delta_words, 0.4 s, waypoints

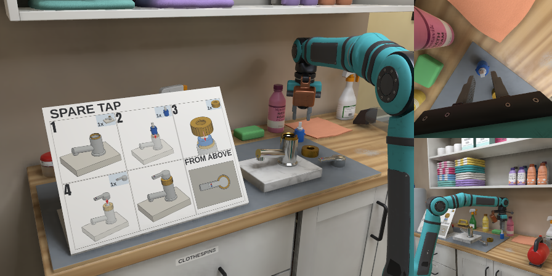R 327 386 1246, 0 100 0, 97 0 -22, 36. Base. Camera 486, 0 35 94, 100 0 0

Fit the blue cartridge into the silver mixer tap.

R left 2 down 28 ccw 2 B500500500
